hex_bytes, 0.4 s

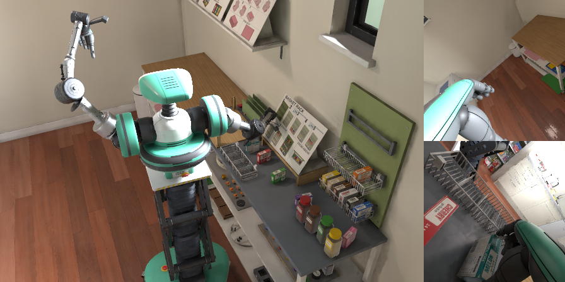R 193 1469 1945, -10 98 20, -90 -1 -43, 69, tips 15 -10 123, 15 104 124, 6 43 74, -10 40 66, -22 39 59. L -600 750 1750, 0 100 0, 32 0 -95, 96, tips 15 12 123, 21 -106 124, 4 -106 125, -13 -107 122, -28 -104 102. Base. Camera 1543, -2 60 80, 100 4 0

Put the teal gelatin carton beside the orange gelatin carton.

8008008008008008006347FF86980D7FF7BC80E800800800800800800800800800800800800800800800000800800800800800800800800800800800800800800800800800800
